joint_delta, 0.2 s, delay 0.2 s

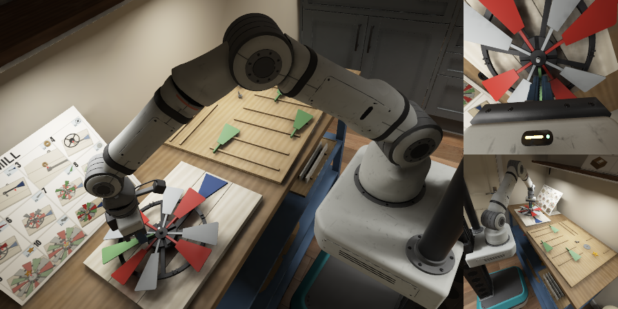R joints -48 45 82 0 53 -15, 476 471 76, 0 1 -100, -89 45 1, 5. Torso joints 512. Base. Camera -30 615 744, 51 -50 -70, -78 -61 -13

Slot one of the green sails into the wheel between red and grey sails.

R501505500500495509495 B500500500
